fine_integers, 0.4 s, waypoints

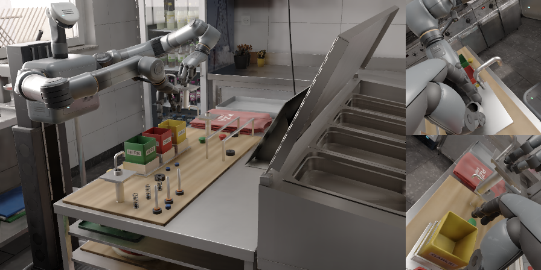R 514 62 186, 3 2 -100, 9 100 2, 96, tips 17 -10 122, 29 105 124, 6 105 125, -13 40 67. L 511 222 274, -20 -1 -98, 12 99 -4, 15, tips 17 -31 123, 25 -61 124, 6 -65 123, -14 -42 56. Base. Camera 1389 -1451 649, -41 86 -31, 90 43 -2
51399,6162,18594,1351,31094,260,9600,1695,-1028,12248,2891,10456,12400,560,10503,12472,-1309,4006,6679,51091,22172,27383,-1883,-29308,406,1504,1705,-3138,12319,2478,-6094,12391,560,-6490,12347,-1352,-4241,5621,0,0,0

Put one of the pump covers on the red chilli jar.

54150,-9865,20862,4504,30918,222,9600,1706,-1042,12244,2939,10520,12336,560,10485,12474,-1318,4008,6631,50799,7092,27535,-1445,-29646,236,28,2071,-5990,11133,2426,-4976,12002,560,-4868,11549,-1342,-4246,5613,-1,0,-3
